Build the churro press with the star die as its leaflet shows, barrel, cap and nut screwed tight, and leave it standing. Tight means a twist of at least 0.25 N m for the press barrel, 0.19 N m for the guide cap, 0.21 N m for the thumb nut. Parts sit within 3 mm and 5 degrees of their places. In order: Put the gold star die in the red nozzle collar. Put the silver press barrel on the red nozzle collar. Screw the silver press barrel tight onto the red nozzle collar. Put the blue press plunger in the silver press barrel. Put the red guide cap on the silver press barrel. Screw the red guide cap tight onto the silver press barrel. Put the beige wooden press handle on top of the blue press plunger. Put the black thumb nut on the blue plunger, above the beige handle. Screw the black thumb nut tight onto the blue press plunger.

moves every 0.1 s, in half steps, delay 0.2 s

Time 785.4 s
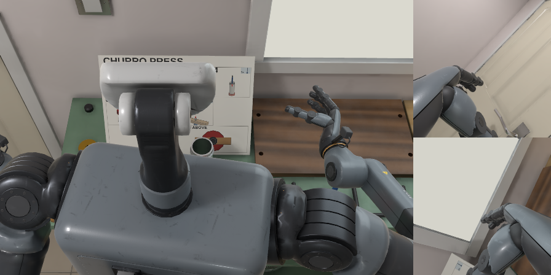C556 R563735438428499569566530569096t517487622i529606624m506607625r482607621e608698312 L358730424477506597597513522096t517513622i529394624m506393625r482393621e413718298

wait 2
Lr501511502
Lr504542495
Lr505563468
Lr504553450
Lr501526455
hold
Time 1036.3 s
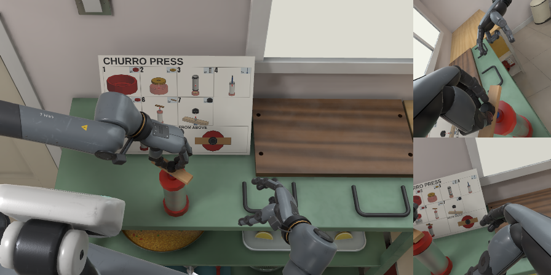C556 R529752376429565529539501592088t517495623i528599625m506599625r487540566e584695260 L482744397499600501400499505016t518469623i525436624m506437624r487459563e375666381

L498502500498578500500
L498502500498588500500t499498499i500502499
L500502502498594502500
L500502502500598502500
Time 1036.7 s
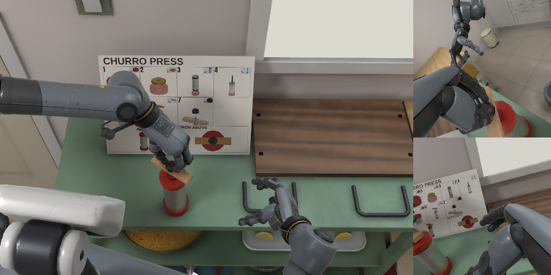C556 R529752376430565529539501592088t517495623i528599625m506599625r487540566e584695260 L481744397500600500420500560016t517468623i525436624m506437624r487459563e384669386

L502502502500598502500t499496499i500502500m500504499e585520525
L502502502500598502500
L500502502500594502500
L500500502500576502500t500496499e564504508
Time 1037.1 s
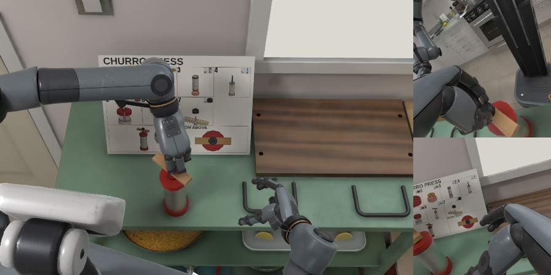C556 R529752376429565529539501592088t517495623i528599625m506599625r487540566e584695260 L482744397501600500480500598015t517468623i525437624m506438624r487459563e401674391

L500502502500552502500
L500502500502526502500
L498502500502508502500
hold
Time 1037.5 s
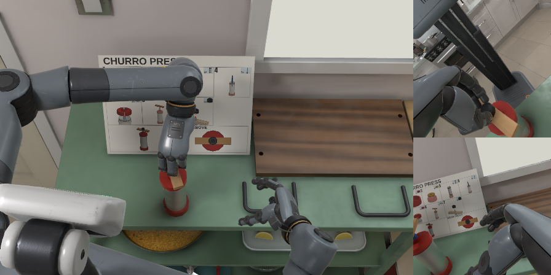C556 R529752376429565529539501592088t517495623i528599625m506599625r487540566e584695260 L482744398500600500521500598014t517468623i525437624m506438624r487459563e411675393

hold
Lr500500499
L500498502t500497500m500502500
L498486502500496500500t500499500m500501500r500499500
L496476501500490500500t500501500i500499500m500499500r500500501
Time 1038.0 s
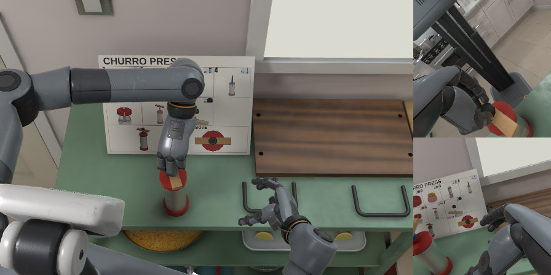C556 R529752376429565529539501592088t517495623i528599625m506599625r487540566e584695260 L482744398500600500522500598014t517468623i525437624m506438624r487459562e411675393

L496482501500474500500t500503500i500498500m500498500
L496492501500456500500t500504500i500497500m500497499e465490498
L496498499500432500500t500504500i500496500m500497499e444492493
L498500500500412500500m500496500r500500501
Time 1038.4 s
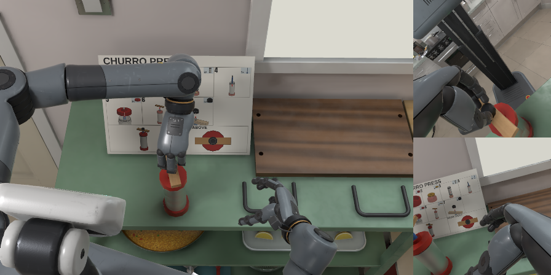C556 R529752376429565529539501592088t517495623i528599625m506599625r487540566e584695260 L482740398500600500508500600017t517469623i525437624m506436625r487459563e406673392

L498500498500406500500t500502500r500500502e418488481
L496500499500404498500t500502501i500499501r500500503
L498498498500404498500e419472473
L498500498500404498500i500499500
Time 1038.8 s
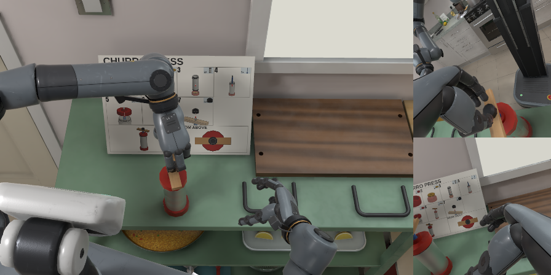C556 R529752376429565529539501592088t517495623i528599625m506599625r487540566e584695260 L481740398499600500447499584023t517473623i525433624m506433624r487459564e390671388

L500500498500412498500
L500500498500420498500i500499500
L500500498502424500500
L501500496502428500500e466512479
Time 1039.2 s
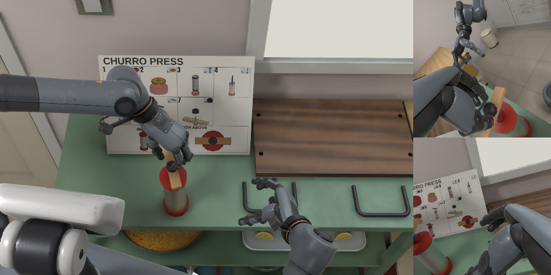C556 R529752376429565529539501592088t517495623i528599625m506599625r487540566e584695260 L481740397499600500405499531026t517474624i525432624m506432625r487459566e377664382

Re500500502 L503502493500430498500e466556477
L501502496502420498500e470586477
L500502498502408500500
L502502500502404500500
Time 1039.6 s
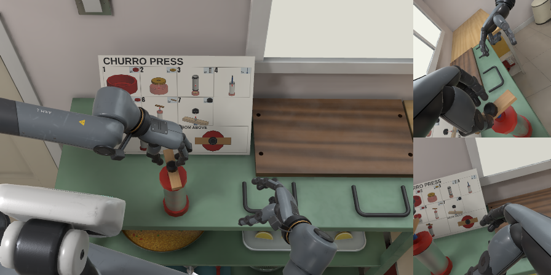C556 R529752376429565529539501592088t517495623i528599625m506599625r487540566e584695260 L481740396499600499403499477026t517474624i525432625m506432625r487459566e371674378

L506500499502404500500
L506500501504402499500
L504500499504404499500
L504500499502418502500e575544524
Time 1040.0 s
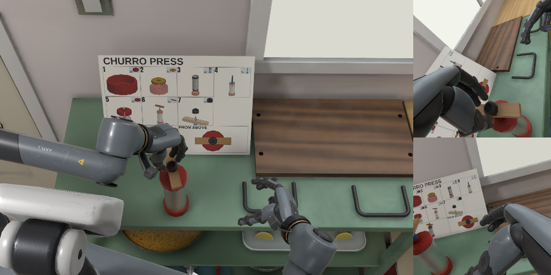C556 R529752376430565529539501592088t517495623i528599625m506599625r487540566e584695260 L482740396500600499442499419026t517474624i525432625m506432625r487459566e377688379

L502500500502436502500
L500498500502464502500e540510512
L500498500500488502500
hold
